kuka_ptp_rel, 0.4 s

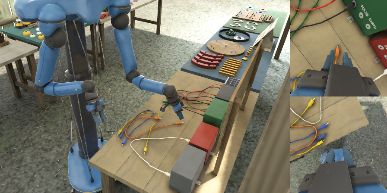R joints -28 -31 139 -11 -87 27, 310 -142 117, 40 0 -91, 0 -100 0, 30. L joints 0 13 90 -21 -91 58, 562 295 75, 20 35 -91, 87 -49 0, 30. Torso joints 773. Base. Camera 1254 -770 1079, -57 60 -57, 71 70 4

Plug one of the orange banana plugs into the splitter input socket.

R: PTP_REL {A1 0.00, A2 0.10, A3 -0.06, A4 0.00, A5 -0.07, A6 -0.02}
L: PTP_REL {A1 0.06, A2 -0.01, A3 -2.76, A4 -0.04, A5 2.27, A6 1.58}
